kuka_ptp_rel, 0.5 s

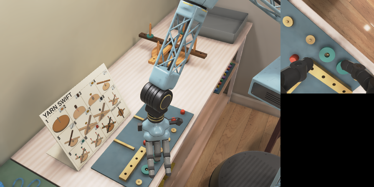R joints -49 49 22 106 -33 31 -52, 327 585 83, 0 0 -100, -81 59 0, 54, tips 0 -40 175, 30 122 160, 0 37 178, -30 122 159. Torso joints 580. Base. Camera -171 1125 1006, 55 -52 -65, -69 -73 -1

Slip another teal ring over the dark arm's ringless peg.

PTP_REL {A1 -0.34, A2 0.72, A3 -0.34, A4 -0.37, A5 -0.28, A6 -0.36, A7 0.26}
